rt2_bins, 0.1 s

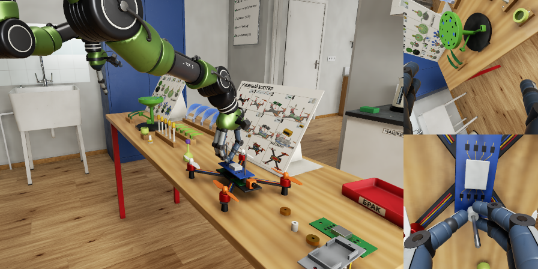R 591 -124 855, -6 0 -100, -100 5 6, 4, tips 0 -11 145, 12 11 146, -12 10 146. L 482 494 1065, 59 41 -70, -58 -39 -72, 126, tips 0 75 145, 12 -74 147, -12 -74 147. Base. Camera 47 -690 1148, 59 76 -27, 79 -62 -1

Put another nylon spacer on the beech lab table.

0 128 128 128 128 128 128 255 128 128 128 128 128 128 128 128 128 128 128 128 128 128 128 0 128 128 128 128 128 128 128 128 128 128 128 128
